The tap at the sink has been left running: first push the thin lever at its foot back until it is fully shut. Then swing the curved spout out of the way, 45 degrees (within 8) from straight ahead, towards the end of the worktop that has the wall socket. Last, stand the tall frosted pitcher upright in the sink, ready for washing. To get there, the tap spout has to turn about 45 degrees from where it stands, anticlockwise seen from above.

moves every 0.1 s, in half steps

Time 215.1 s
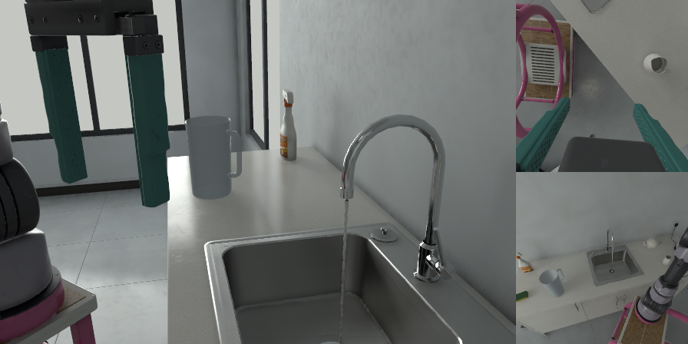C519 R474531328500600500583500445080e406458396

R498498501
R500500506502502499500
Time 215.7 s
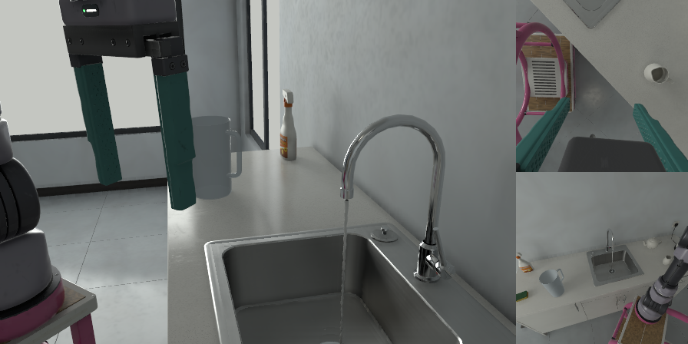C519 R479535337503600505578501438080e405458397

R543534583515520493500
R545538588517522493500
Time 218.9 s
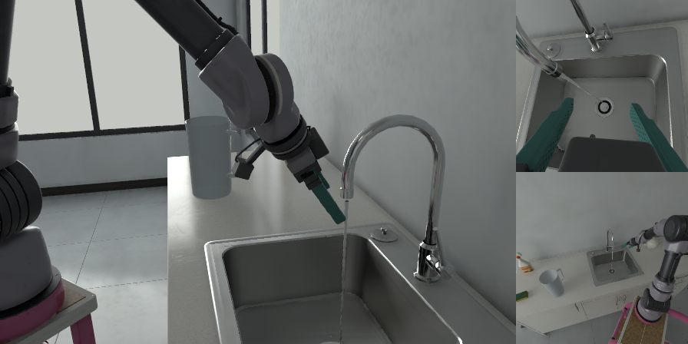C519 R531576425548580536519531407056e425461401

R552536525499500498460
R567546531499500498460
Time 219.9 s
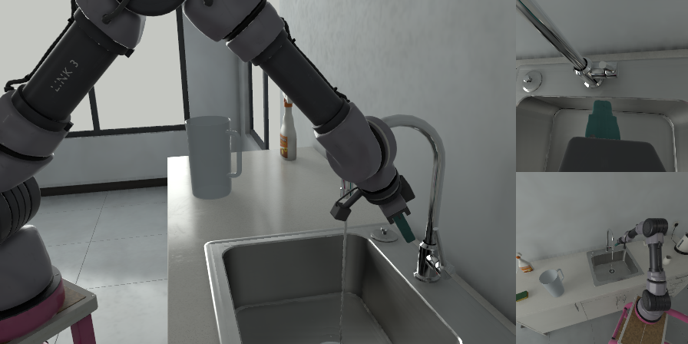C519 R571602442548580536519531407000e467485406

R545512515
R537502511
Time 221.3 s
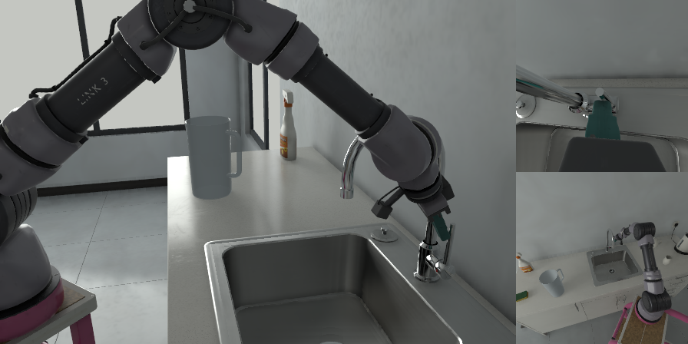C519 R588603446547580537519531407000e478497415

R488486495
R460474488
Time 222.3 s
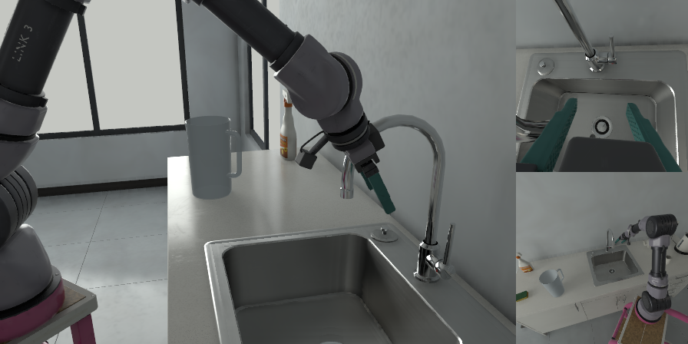C519 R552577436545584529519523405062e445469413

R422424485487498506500
R428422504485498505500
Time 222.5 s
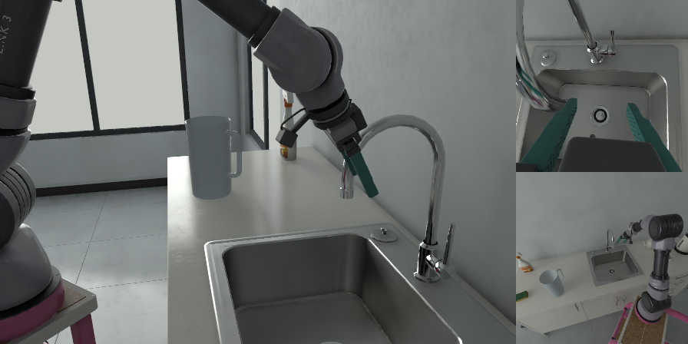C519 R544569435543586526520519404062e435465414

R438420524482500504500
R452424547481500500500
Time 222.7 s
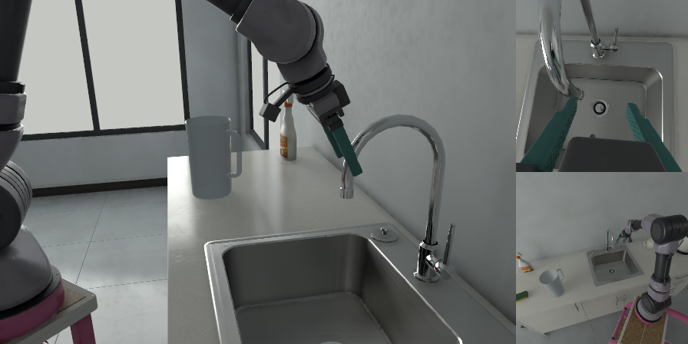C519 R538560438543588520520513403062e426462416

R468434563480500498500
R485458564482500497500
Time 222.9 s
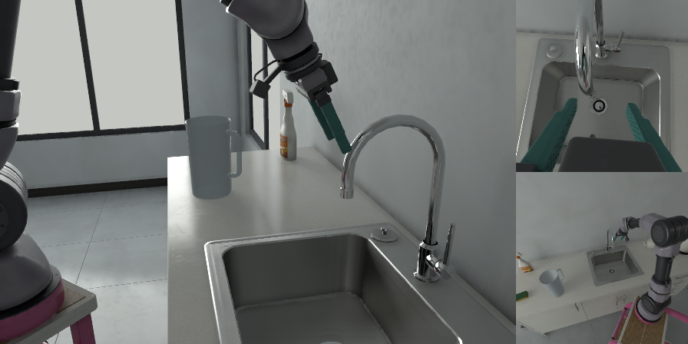C519 R535554446544589514520505402062e420460417

R499482551487500498500
R515514535493500498500
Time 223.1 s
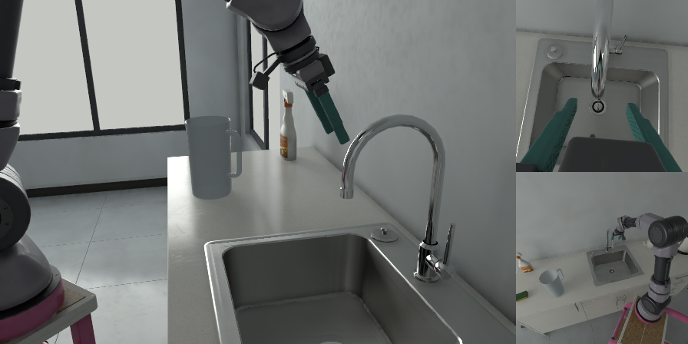C519 R536554450544589510520501402062e420460420

R528540522496500499500
R536552514
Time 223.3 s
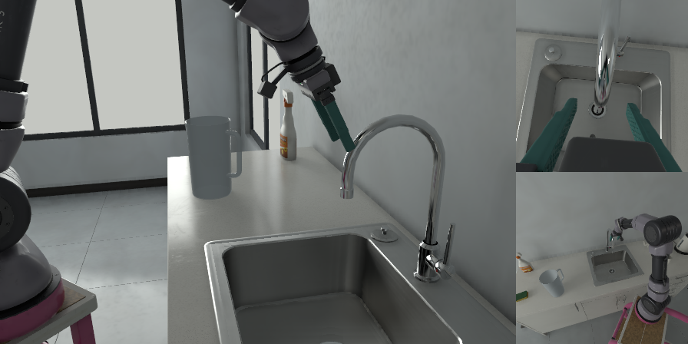C519 R540559453544589509520500402062e424462423

R535554510500500500460
R527542504502500499460
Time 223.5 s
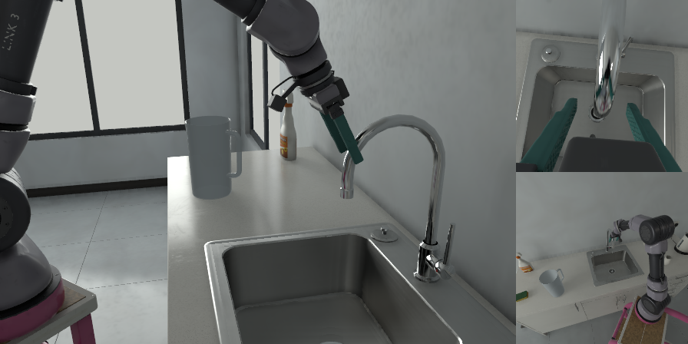C519 R544565453544589509520500402062e430464426

R518526503501500497460
R507510502
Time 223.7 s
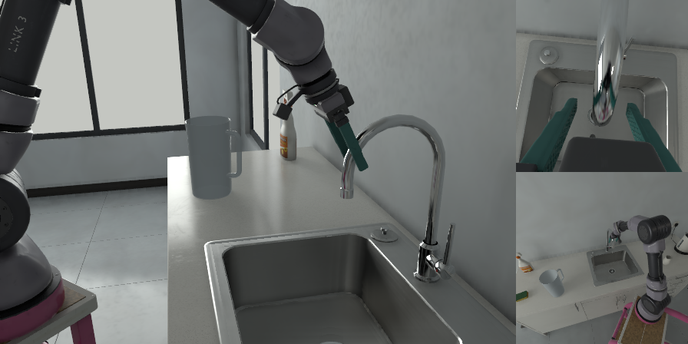C519 R546568454545589509520500402053e433466427

R498502501500500500500
R496496499500500500462
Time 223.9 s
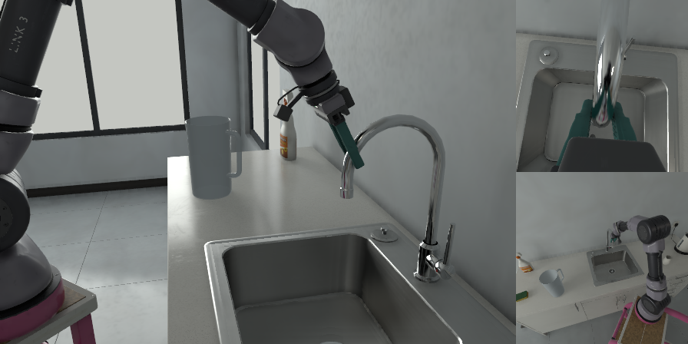C519 R546568454545589509520500402023e433466427

hold
hold
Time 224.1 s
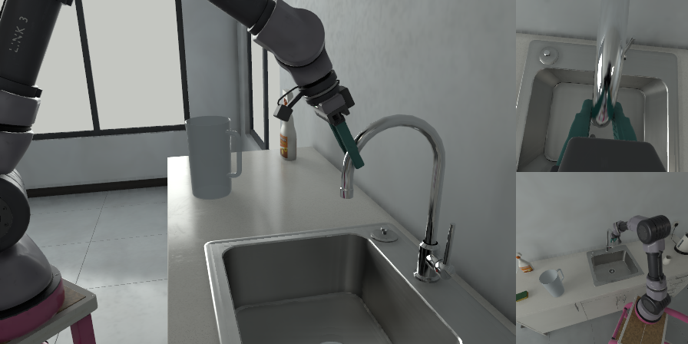C519 R546568454545589509520500402023e433466427

hold
hold
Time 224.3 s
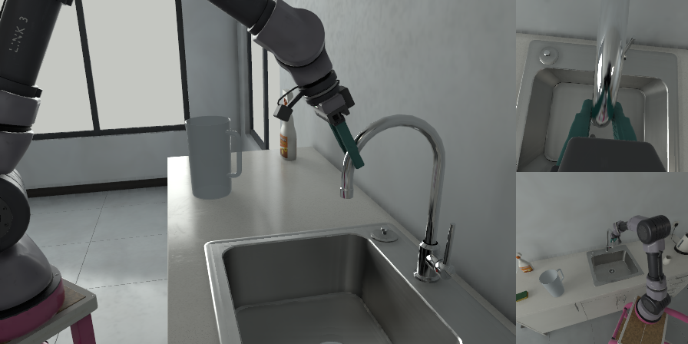C519 R546568454545589509520500402023e433466427

hold
hold
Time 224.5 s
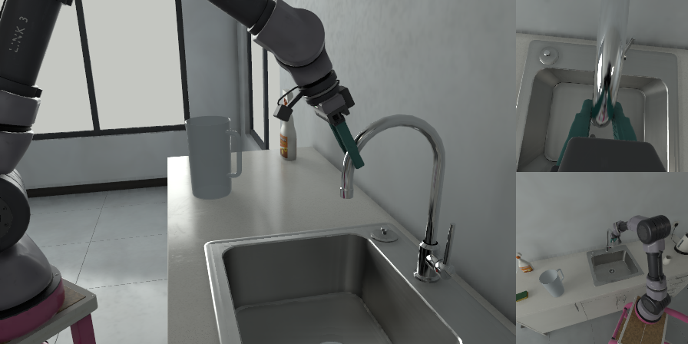C519 R546568454545589509520500402023e433466427

hold
R493494498
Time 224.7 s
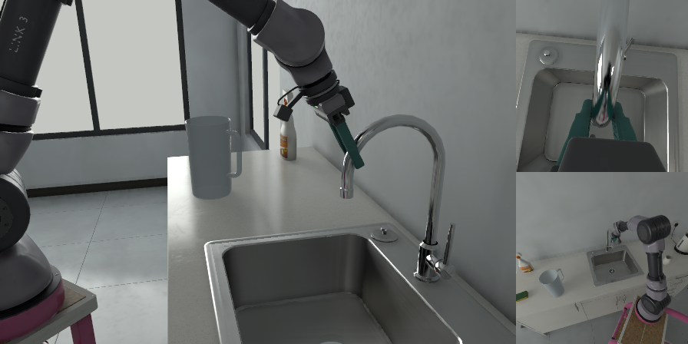C519 R546568454545589509520500402023e433466427

R493492498
hold
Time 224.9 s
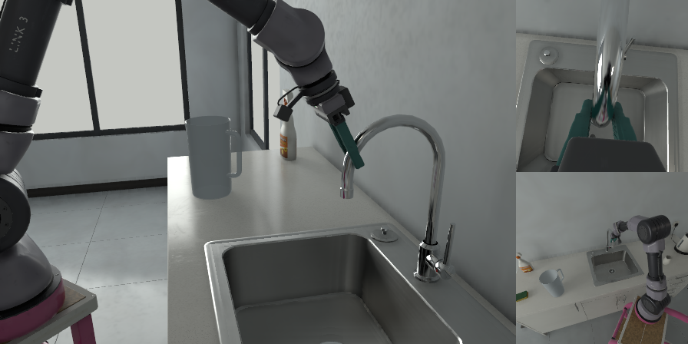C519 R546568454545589509520500402023e433466427

hold
R494492494500496500500
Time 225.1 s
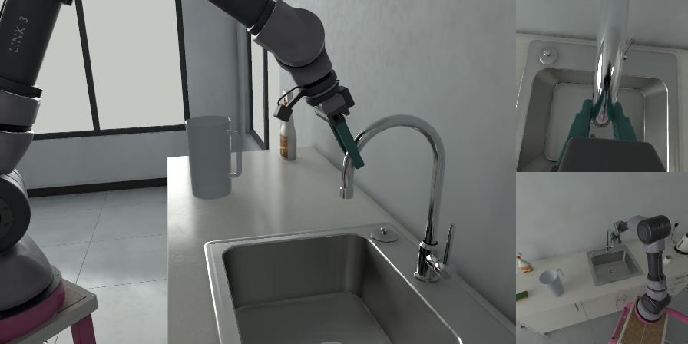C519 R546568454545589509520500402023e433466427

R496492487500492500500
R500492475500484500500
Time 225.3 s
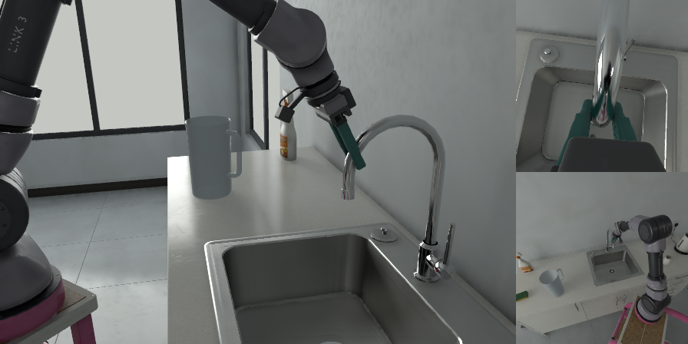C519 R546568452544589512525500403023e433466426

R504492465500478500500
R511492455498472501500
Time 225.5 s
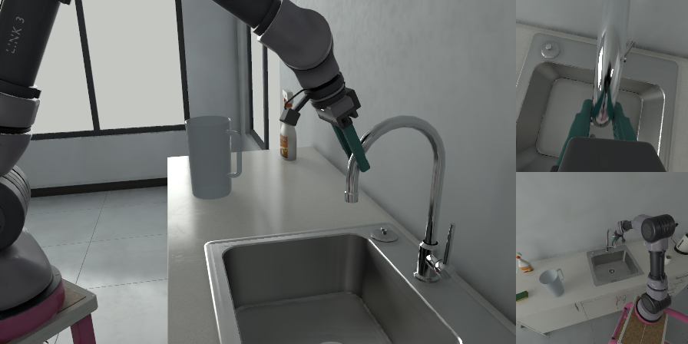C519 R547568448543589516534500406023e435466422

R514492451498468501500
R518492452499466498500
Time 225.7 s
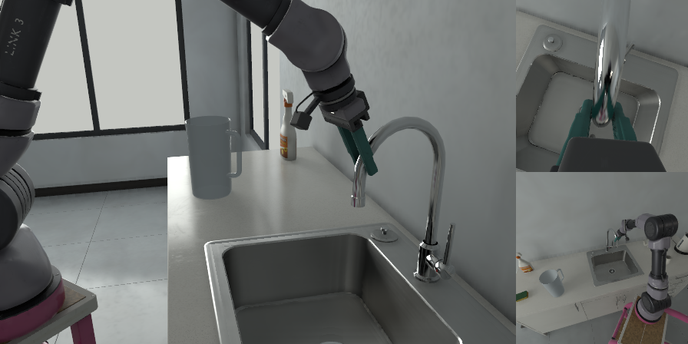C519 R549568443540589521546500411023e437466417

R523492453499466498500
R525492454499466498500
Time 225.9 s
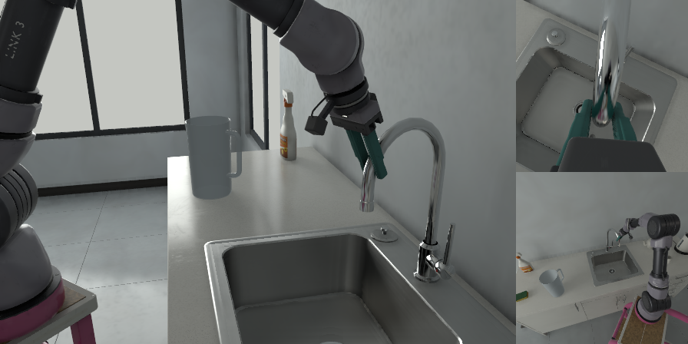C519 R552568438537589526557501418023e441467413

R528492455499466498500
R533492458499468498500
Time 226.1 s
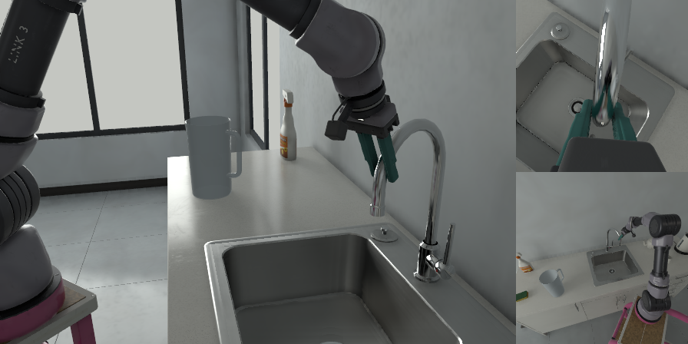C519 R555568434533589531568501426023e445469408

R534492462499468498500
R534492468499470498500
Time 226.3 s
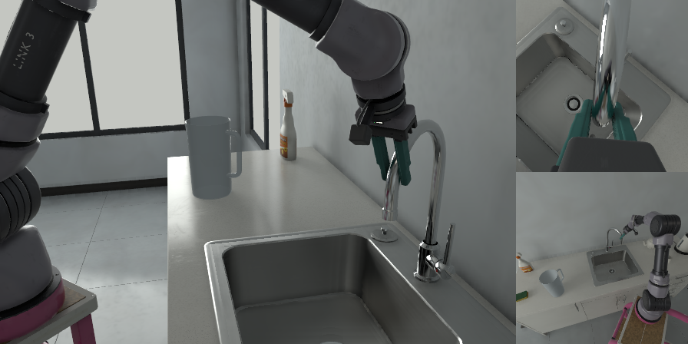C519 R559568430528589535576501435023e450472404

R529492474499476498500
R522492483499484496500
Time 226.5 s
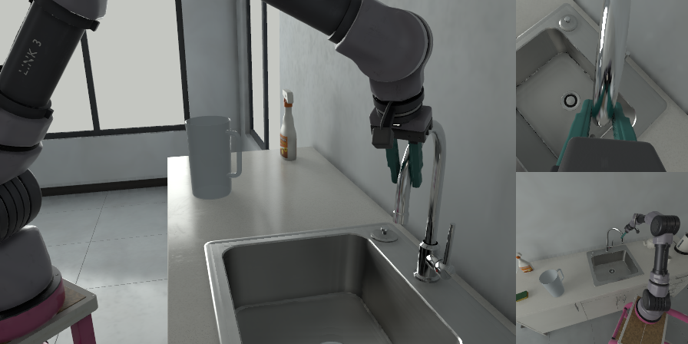C519 R562568427525589537582501442023e454475401

R513492489499490496500
hold
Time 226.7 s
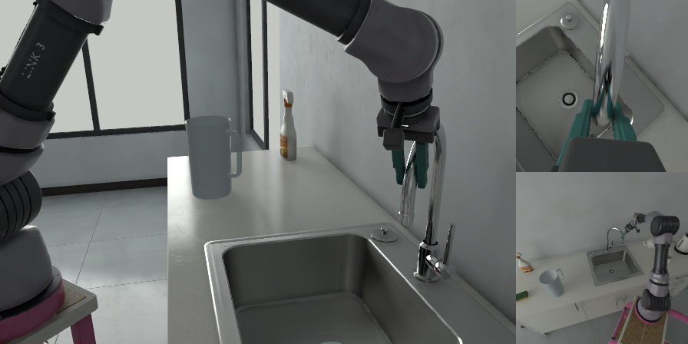C519 R563568426524589538584501445023e456476400

hold
R497492499
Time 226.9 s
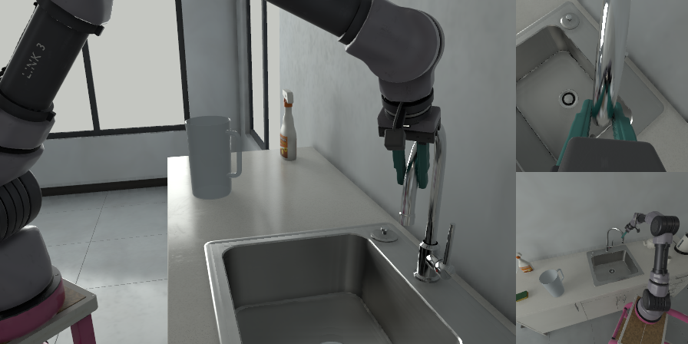C519 R563568426524589538584501445023e456477400

hold
R497492499501500497539
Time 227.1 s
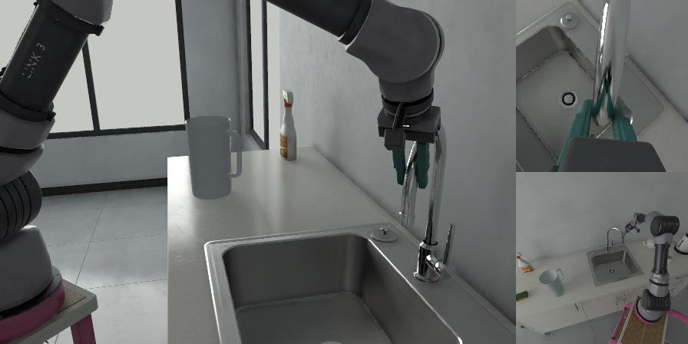C519 R563568426524589538584501445023e456477400

hold
R497492499499502498500
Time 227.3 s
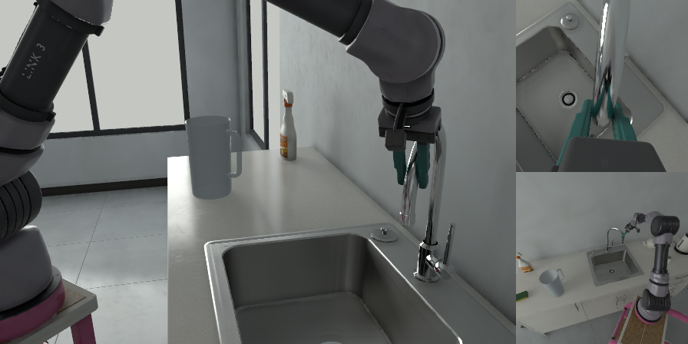C519 R563568426524589538584501445024e457477400

hold
hold
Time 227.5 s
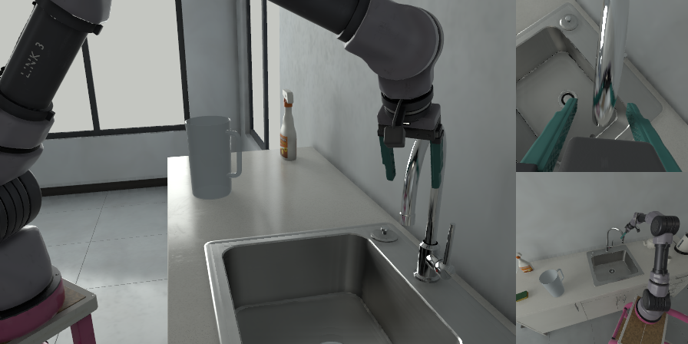C519 R564567426525589538583500445062e456476400

hold
hold
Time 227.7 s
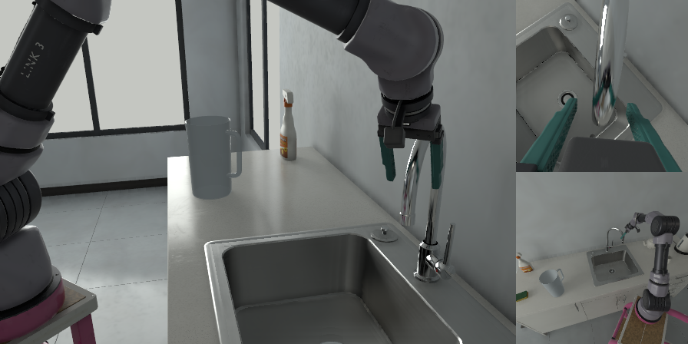C519 R564567426525589538583500445062e456476400

R492488494
R488474487
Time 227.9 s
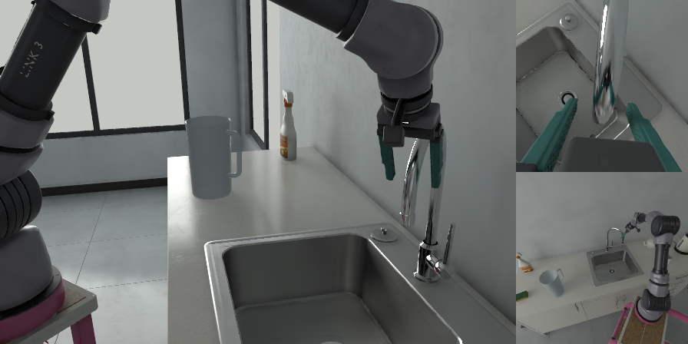C519 R563566425525589538583500445062e456476400

R479452475
R471436467
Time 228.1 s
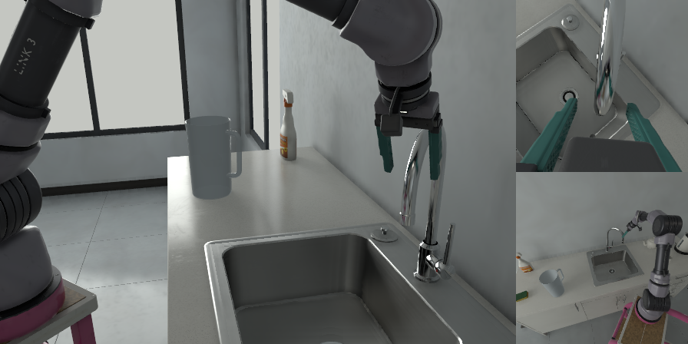C519 R561560423525589538583500445062e453474399

R452432467498498501500
R433444480498496501500
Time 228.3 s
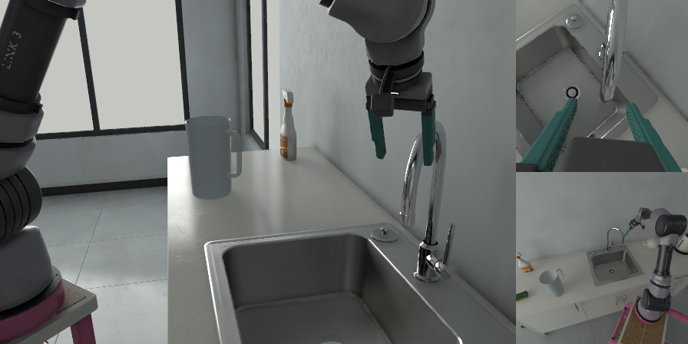C519 R555554419525589537584500446062e447471399

R413464503496494501500
R402486523494492502488
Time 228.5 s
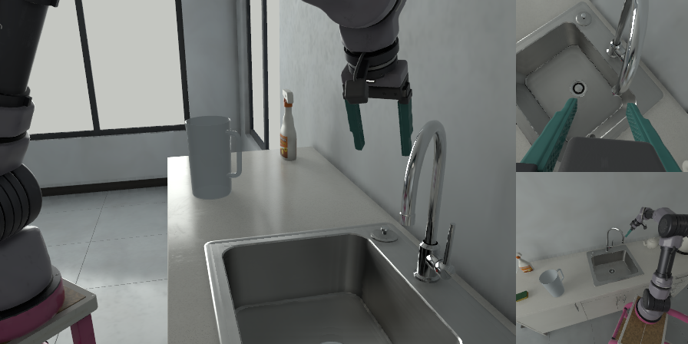C519 R546551421524590537585499447062e439467400

R406498549494492502500
R419504570496494501500
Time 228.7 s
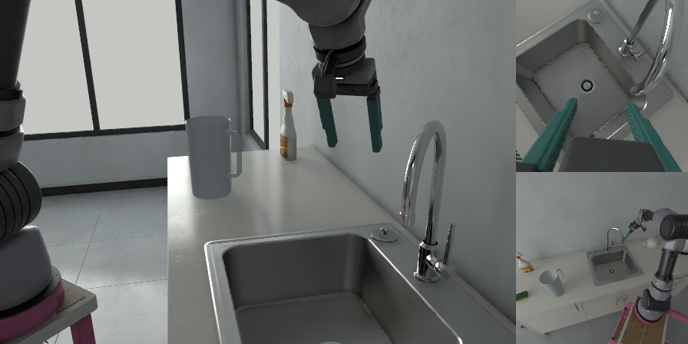C519 R536551426522591535586498450056e431463402

R431506585497494503500
R439506591497496503500
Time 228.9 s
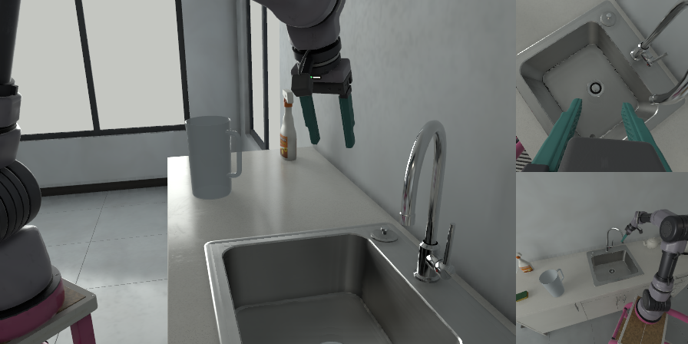C519 R529552436521591535587499451050e426461405

R444506594496496501500
R444506594496496501500
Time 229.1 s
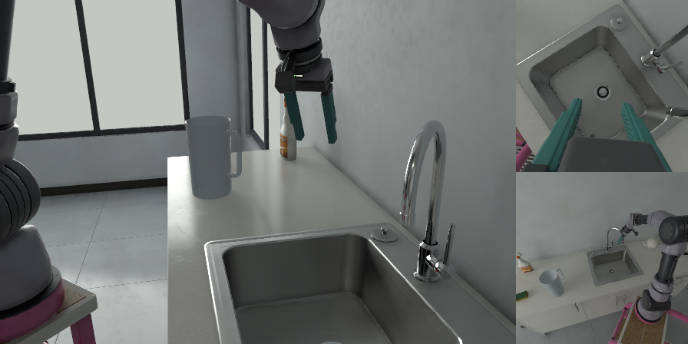C519 R524553446520592534588498453050e422460408

R443506592496496501500
R444506594496494501500
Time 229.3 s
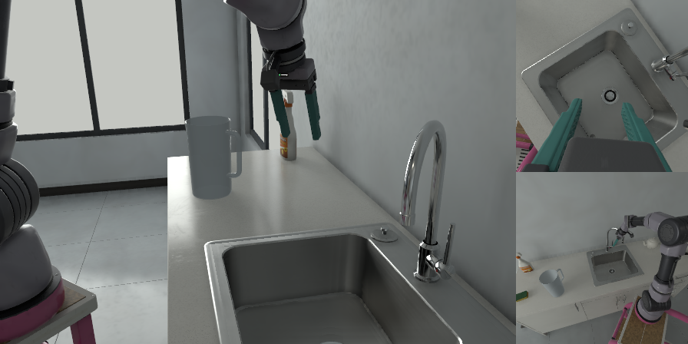C519 R518554456519593532589498454050e419460410

R444504594
R444506594498496501500
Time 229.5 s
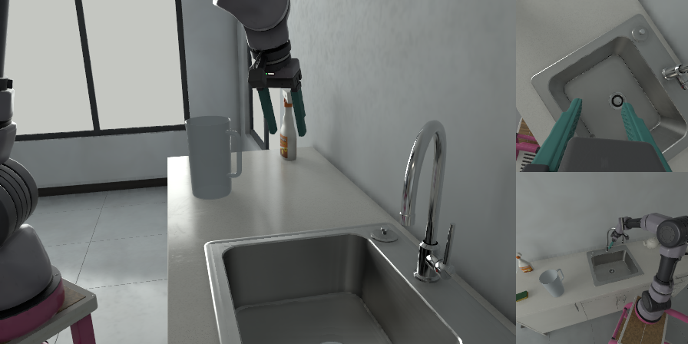C519 R512555466518593532589498455050e417459412

R443506592496496501500
R442506594496494501500
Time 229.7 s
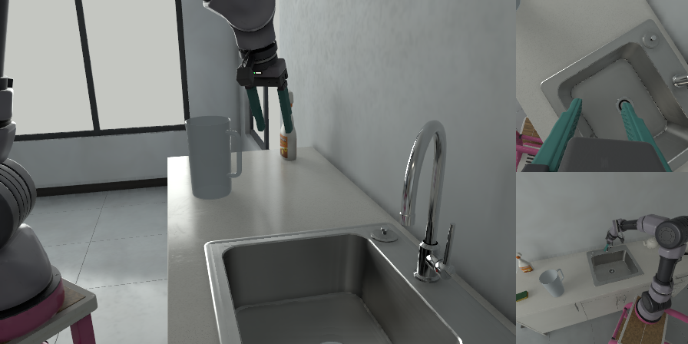C519 R506556476517594531590498457050e416459414

R444506594498494501500
R444506594498496501500
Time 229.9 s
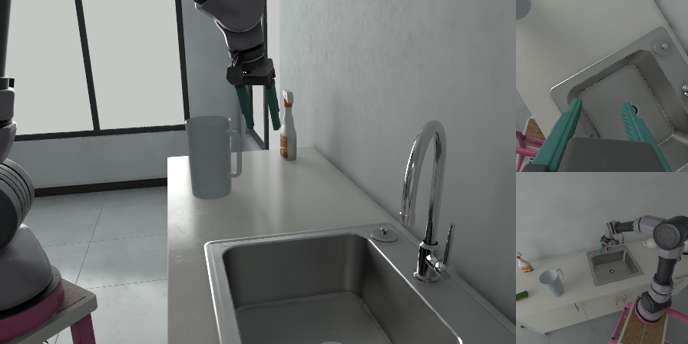C519 R501557487516594530591497459050e416459416

R443506592496496501500
R444506594496496501500
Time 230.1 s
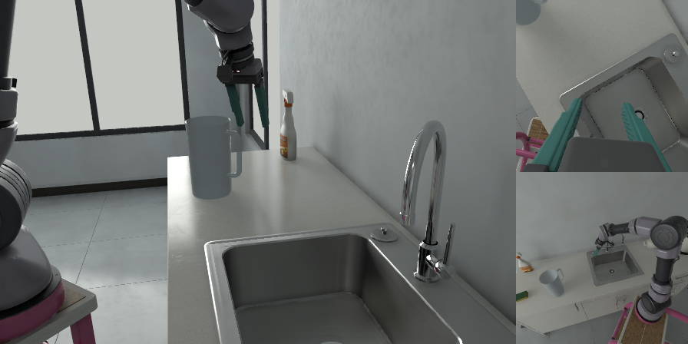C519 R495558497515595529592497460050e417460419

R444506594498496501500
R444506594498494501500
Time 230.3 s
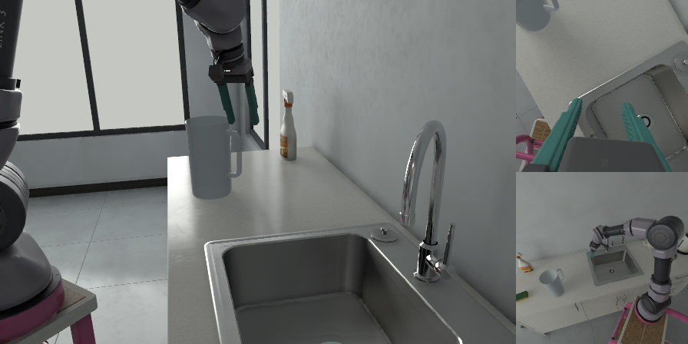C519 R489559507515595528592497462050e418460422

R444506594498494501500e526512534
R443506592496496501500
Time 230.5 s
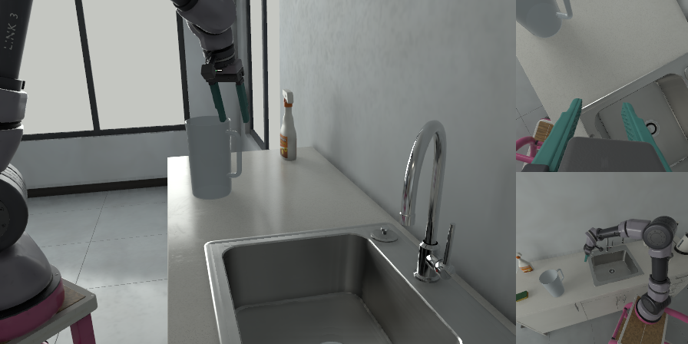C519 R483560517514595527593497464050e421462426

R445504591498496501500
R444506594498496501500
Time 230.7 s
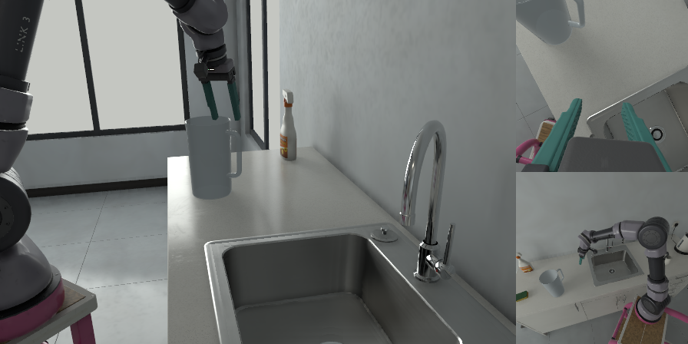C519 R478561527513596526594497465050e423463431

R443506592498496501500
R443506592496496501500
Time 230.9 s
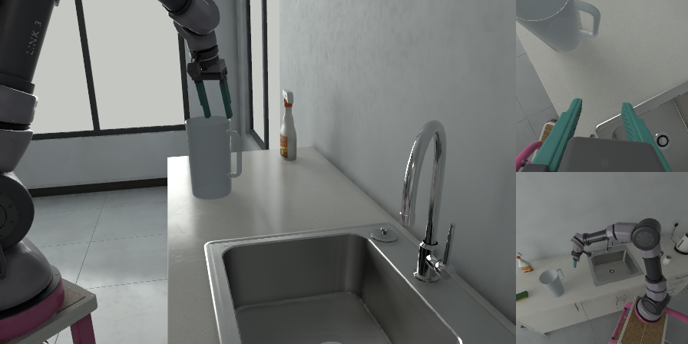C519 R472562537512596525594497466050e425465437

R443506592496496501500
R444508594499494503500
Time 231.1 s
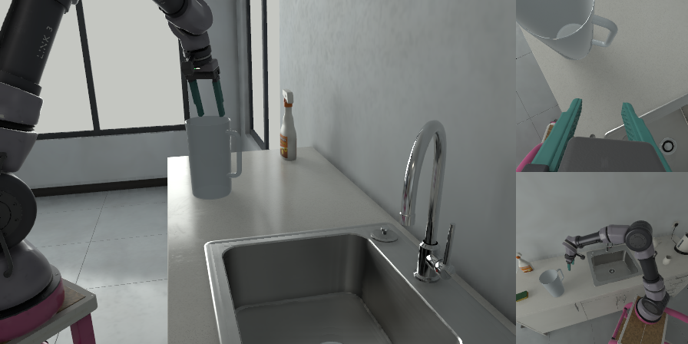C519 R466563547511596524595497468050e427468444

R444506594499494503500
R445506591498496501500
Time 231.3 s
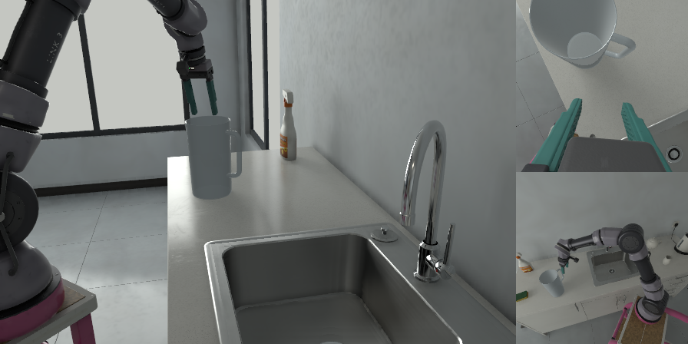C519 R460564558510597523595497470050e428472452

R445506591498496501500
R445506591498496501500
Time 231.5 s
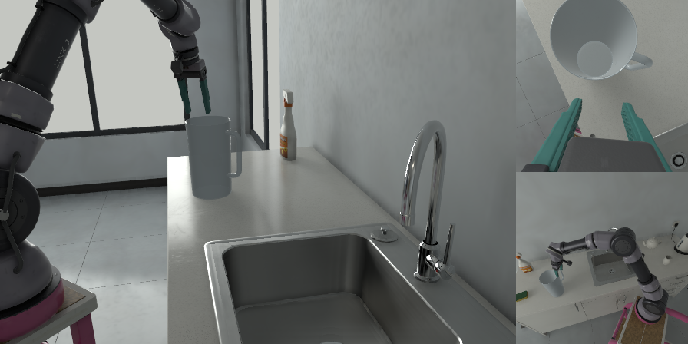C519 R454564568509597522596497471050e428476460

R445506591498496501500
R445506591498494501500
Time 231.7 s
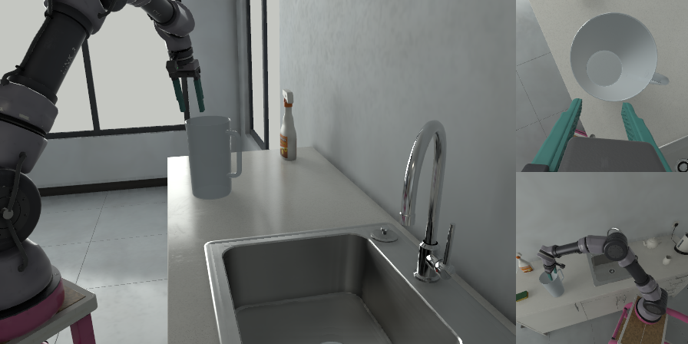C519 R449565578509597521596497473050e427482469

R450506585498496501500
R455504575498496501500
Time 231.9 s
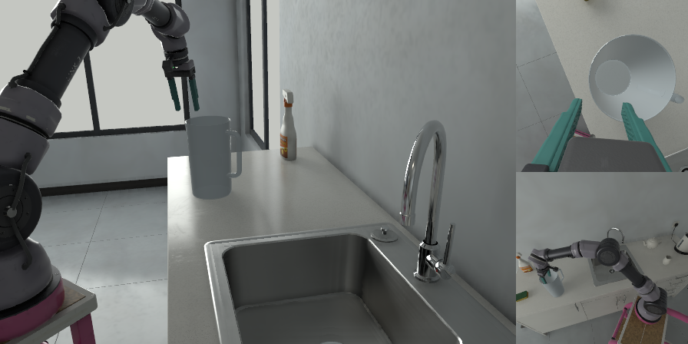C519 R443566587508598520597497474050e425488477

R466502553
R481500531500498500500
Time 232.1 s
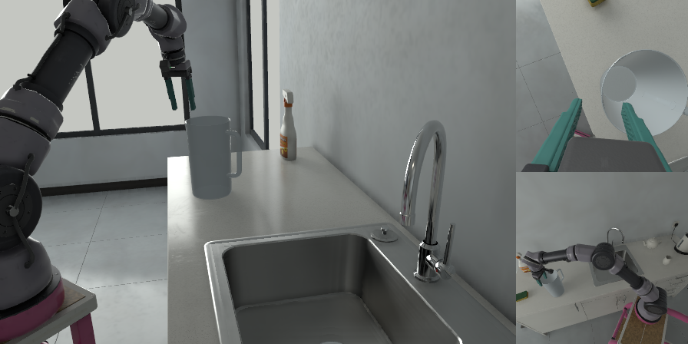C519 R441567592508598520597497475050e424493483

R489498512
hold
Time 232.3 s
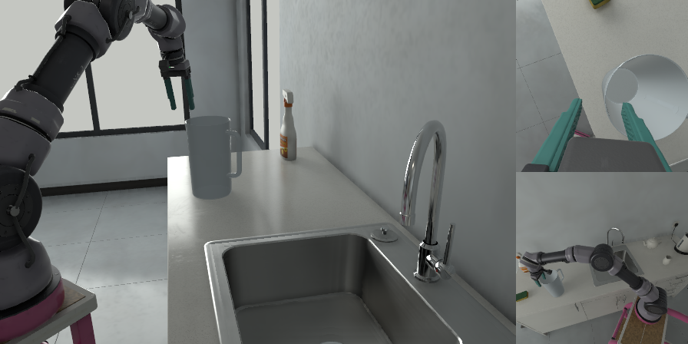C519 R440567593508598520597497476050e423495485

R497496499
R499496498
